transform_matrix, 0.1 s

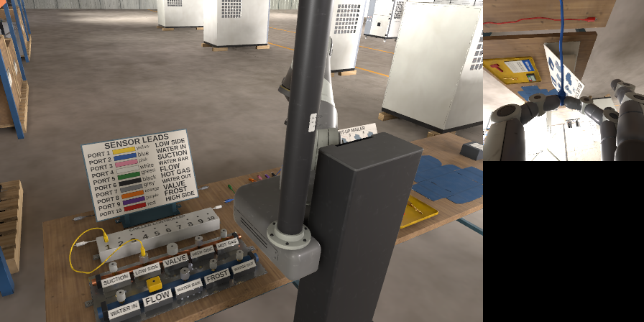R 647 -547 306, 6 -62 -78, 99 -8 13, 6, tips 0 -18 159, 30 94 176, 0 11 161, -30 95 176. Base. Camera -489 540 898, 76 -47 -45, -51 -86 3
matrix: 0.146 0.988 0.055 0.647 0.778 -0.080 -0.623 -0.547 -0.611 0.134 -0.780 0.306; gripper: 0.006; thumb: 0.000 -0.018 0.159; index: 0.030 0.094 0.176; middle: 0.000 0.011 0.161; ring: -0.030 0.095 0.176
base: 0.000 0.000 0.000

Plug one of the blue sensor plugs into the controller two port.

matrix: 0.147 0.988 0.049 0.641 0.780 -0.085 -0.621 -0.551 -0.609 0.130 -0.783 0.358; gripper: 0.000; thumb: 0.000 0.000 0.147; middle: 0.000 -0.016 0.142
